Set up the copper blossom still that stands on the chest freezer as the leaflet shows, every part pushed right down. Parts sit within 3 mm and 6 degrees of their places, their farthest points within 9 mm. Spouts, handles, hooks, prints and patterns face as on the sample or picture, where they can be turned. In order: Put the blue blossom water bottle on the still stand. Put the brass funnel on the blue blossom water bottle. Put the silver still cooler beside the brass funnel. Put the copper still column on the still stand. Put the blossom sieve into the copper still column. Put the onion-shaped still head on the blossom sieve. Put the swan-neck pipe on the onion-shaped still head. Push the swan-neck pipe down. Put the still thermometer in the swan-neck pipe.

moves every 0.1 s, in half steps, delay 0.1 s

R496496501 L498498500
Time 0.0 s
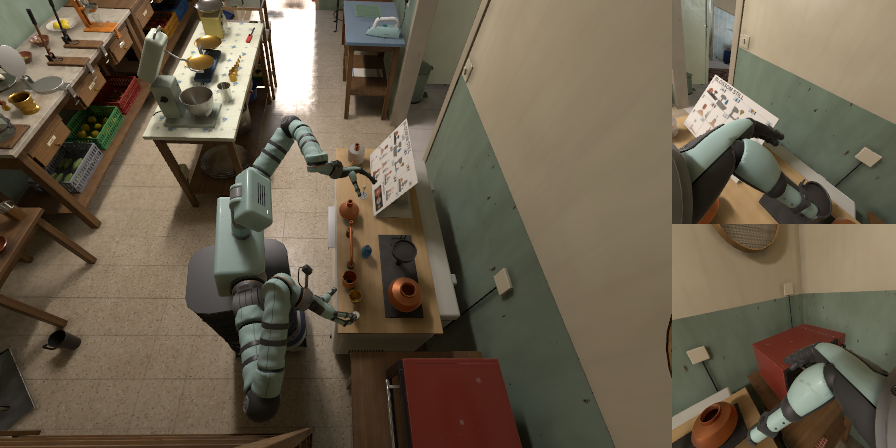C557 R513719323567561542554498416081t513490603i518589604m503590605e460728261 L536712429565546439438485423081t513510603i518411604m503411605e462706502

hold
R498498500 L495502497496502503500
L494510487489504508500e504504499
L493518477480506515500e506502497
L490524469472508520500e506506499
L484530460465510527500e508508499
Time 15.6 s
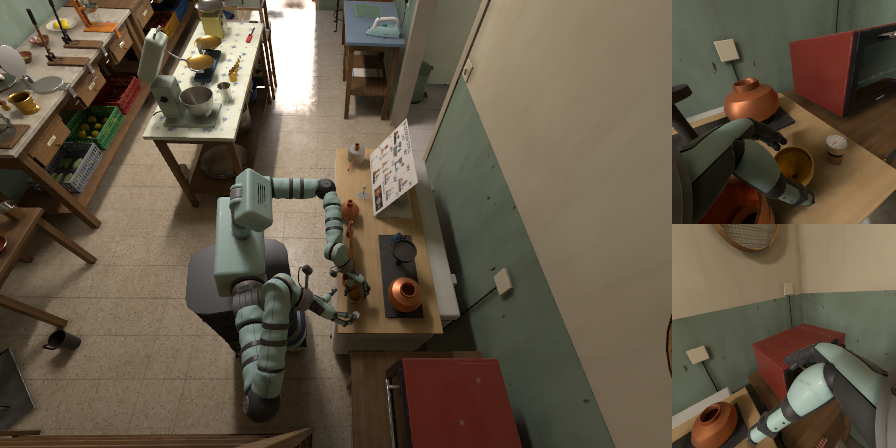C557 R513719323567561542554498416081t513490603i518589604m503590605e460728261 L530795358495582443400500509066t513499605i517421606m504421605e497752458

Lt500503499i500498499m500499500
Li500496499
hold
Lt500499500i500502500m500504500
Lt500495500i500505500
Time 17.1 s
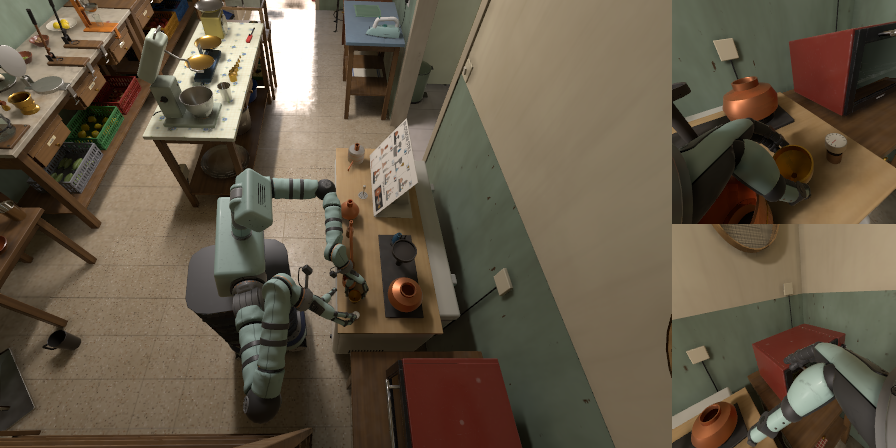C557 R513719323567561542554498416081t513490603i518589604m503590605e460728261 L530796358495582443400500509048t513493605i518431605m504434606e497752458

Lt501485498i500509499m500504499
L498490500t501485498i500510499m500506499
L498480500i499511499
L496464503
L497450506500498500500e503464504
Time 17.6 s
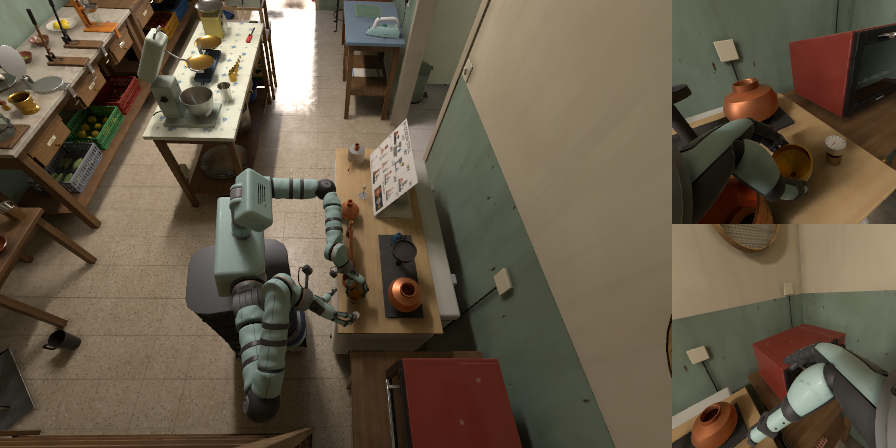C557 R513720323567561542554498416081t513490603i518589604m503590605e460728261 L530794358495582443400500509044t513490604i518432605m503434605e497751458

L495430521500492500500e500448514
L493416539500486500500e496438531
L496420563500484500500e488442548
L501432581500482500500e482452563
L508444592500480500500e477460566
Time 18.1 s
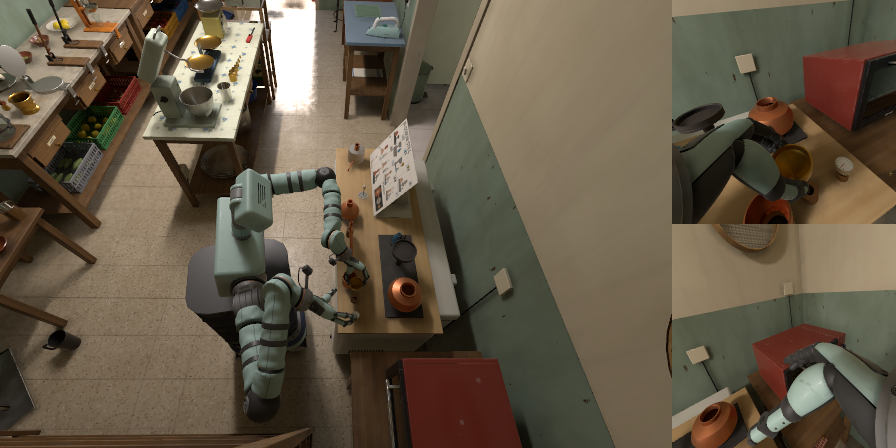C557 R513720323567561542554498416081t513490603i518589604m503590605e460728261 L530776366500582443400500500044t513490604i517432605m503434605e496737465

L517458597500480500500e471468571
L525464597500478500500
L535472596500478500500
L545478593500478500500
L551482590502478502500
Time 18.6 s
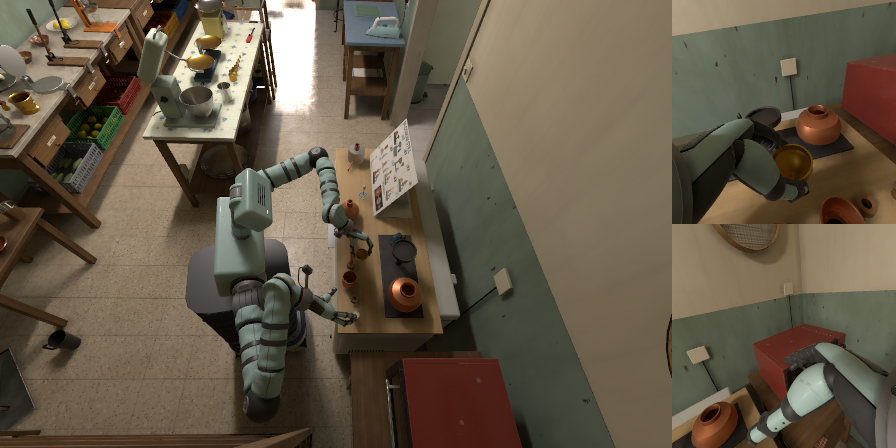C557 R513719323567561542554498416081t513490603i518589604m503590605e460728261 L536765392511581443402500481044t513490604i517432605m503434605e488729484

L558486585502478502500
L563490580500478500500
L571496573500478498500
L578500566500478498500
L583504557500478500500
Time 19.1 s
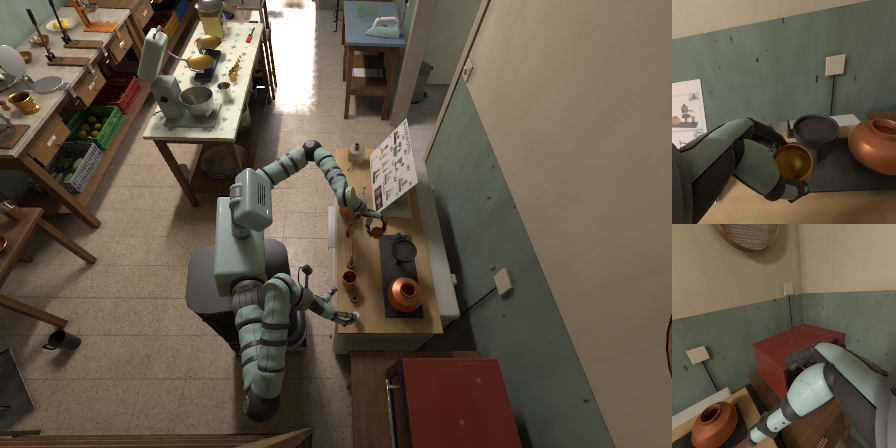C557 R513719323567561542554498416081t513490603i518589604m503590605e460728261 L554763415522582447408499461044t513490604i517432605m503434605e483729492

L585510549502478500500
L585522533502478498500
L577532518500480498500
L547534504500486498500e523518463
L518528496500490498500
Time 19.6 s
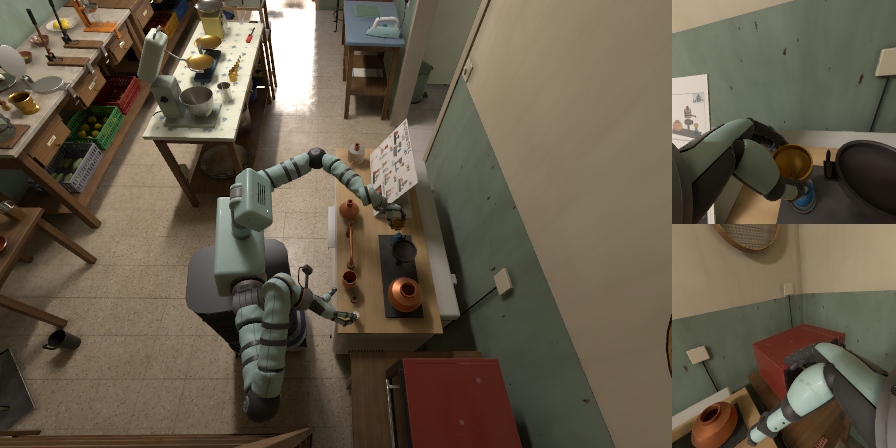C557 R513719323567561542554498416081t513490603i518589604m503590605e460728261 L577768426531582452417499444044t513490604i517432605m503434605e488735485

L503514495
hold
hold
hold
hold
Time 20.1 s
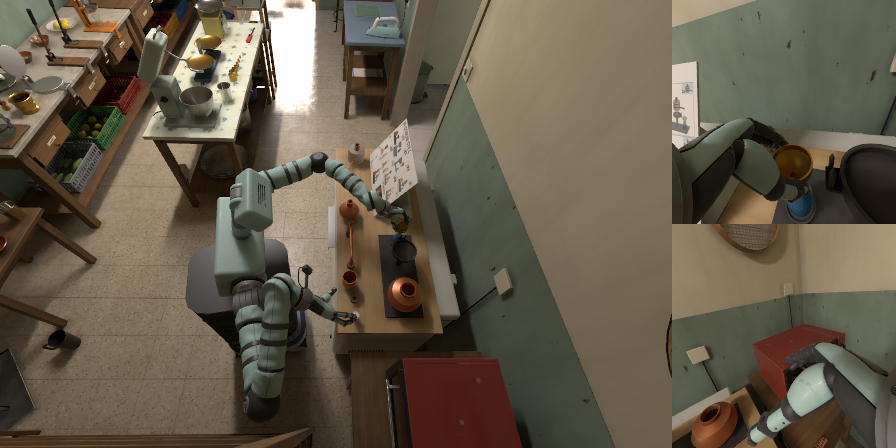C557 R513719323567561542554498416081t513490603i518589604m503590605e460728261 L580772426534582454420499440044t513490604i517432605m503434605e490736482

L498502498500500498500
L498506498498500498500
L498506500496500499500
L498506500495500497500
L498506500
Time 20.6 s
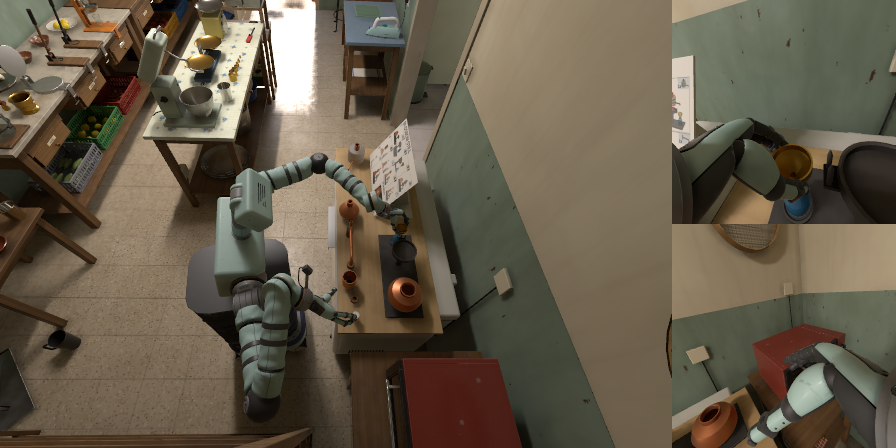C557 R513719323567561542554498416081t513490603i518589604m503590605e460728261 L580774425535580452420499440044t513490604i517432605m503434605e490737482

L498508502t500486498
L498508500
L498508500
L496506503
L496506503
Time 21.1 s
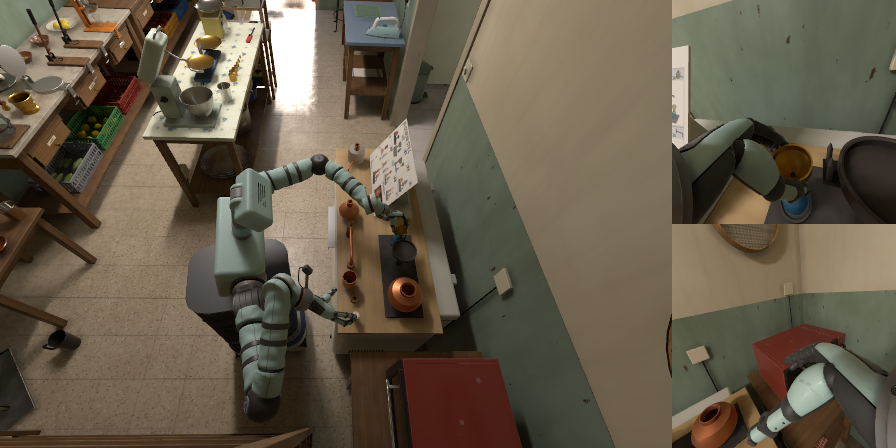C557 R513720323567561542554498416081t513490603i518589604m503590605e460728261 L581777425536580452420499440044t512490604i517432605m503434605e490739482

L496508503
L498508500
L498508500
L496506503
hold
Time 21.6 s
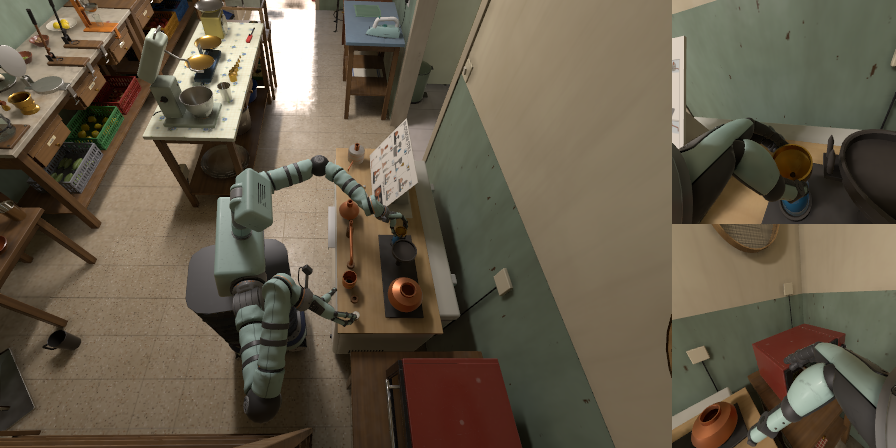C557 R513719323567561542554498416081t513490603i518589604m503590605e460728261 L580780425536580452420500440044t512490604i518432605m503435605e490741482

L498502502
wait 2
L498500502t499489499i500508499m500503499
Lt500496500i500503500m500501500
L498498502t500501500i500499500m500499500
L498496500t500501500i500499500m500498500
Lt500502500i500498500m500498500
L496492503t500502500i500498500m500497500
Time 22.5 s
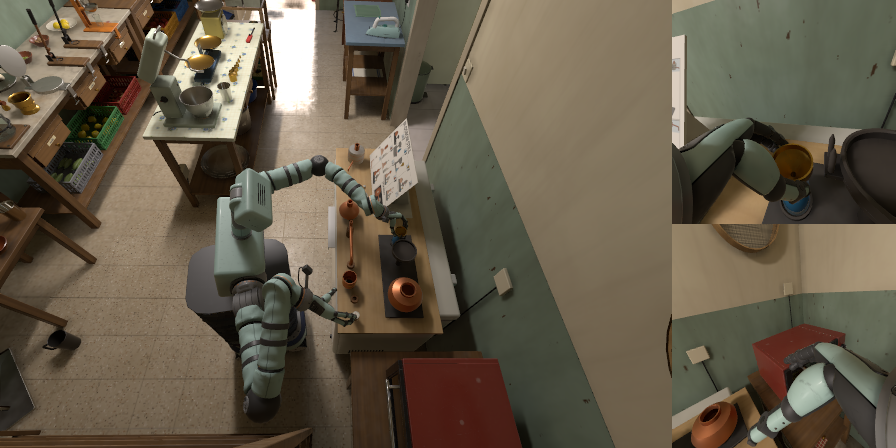C557 R513720323567561542554498416081t513490603i518589604m503590605e460728261 L580780425536580452420499440047t513492604i518431605m503434605e490741482

L495484505t500505500i500494500m500493500
L493472509t500508500i500491500m500489500
L488454514i500493500
L483438521
L482422533502492502500t499501500
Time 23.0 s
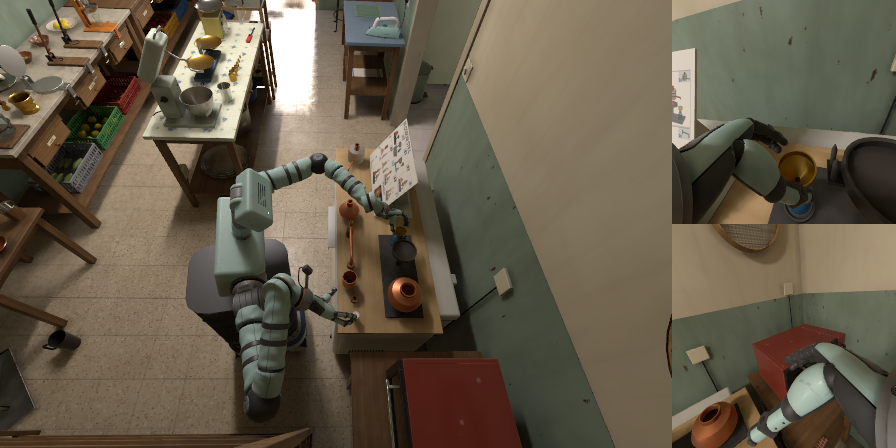C557 R513719323567561542554498416081t513490603i518589604m503590605e460728261 L579774427536580452420500440063t513499604i518422606m503424605e489738484

L480414545503484504500e484446514
L474422562503478504500e475446524
L468436577505476503500
L466450589505474503500
L467460595505472505500
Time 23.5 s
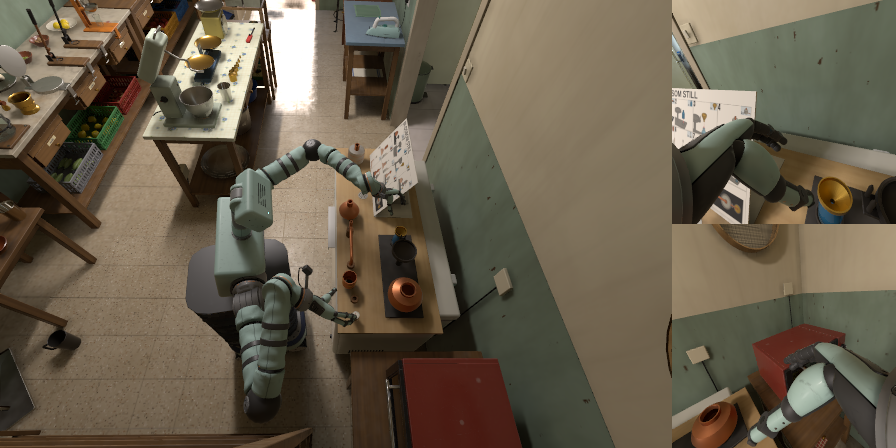C557 R513720323567561542554498416081t513490603i518589604m503590605e460729261 L573754441541582459430499428066t513500604i518422605m503422605e482725491

L467468597505472505500
L465474600505472505500
L465478602505470505500
L465482600503468506500
L465488600503468508500
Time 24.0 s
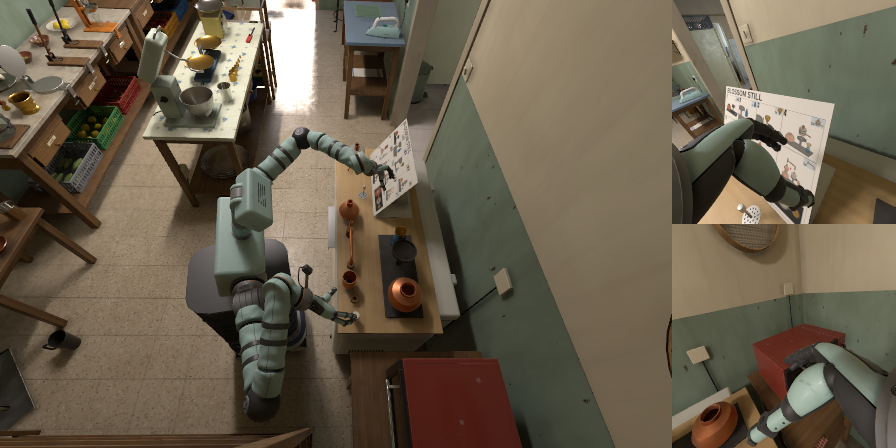C557 R513719323567561542554498416081t513490603i518589604m503590605e460729261 L564746468546585474452500412066t512500604i518422605m503422605e471719501

L467490601505468507500
L467492601503468506500
L467496601503468506500e472490516
L467500601503468508500
L467500599501468508500
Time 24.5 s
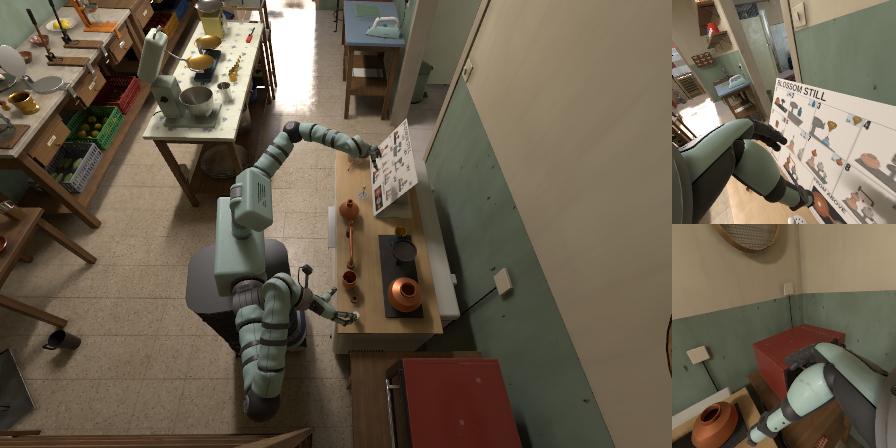C557 R513719323567561542554498416081t513490603i518589604m503590605e460728261 L555745496547588490480500402066t512500604i518422605m503422605e462717508

L467506599501468508500
L467508601503470506500
L469512599503470506500
L469516597501472506500
L469522597499474506500
